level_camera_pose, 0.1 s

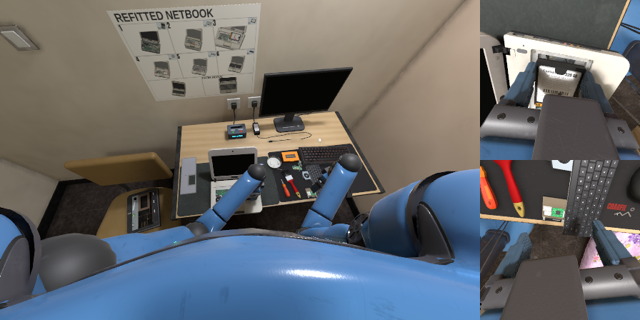R 400 749 285, 0 100 0, 91 0 41, 94. L 65 815 278, -1 100 0, 8 0 -100, 69. Base. Head -5 60. Camera 1614, 0 87 50, 100 0 0
R600687321500600500591500541094 L516704320499600500508500400069 B500500500 E500500

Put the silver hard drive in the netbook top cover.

L517705319499600500507500400050
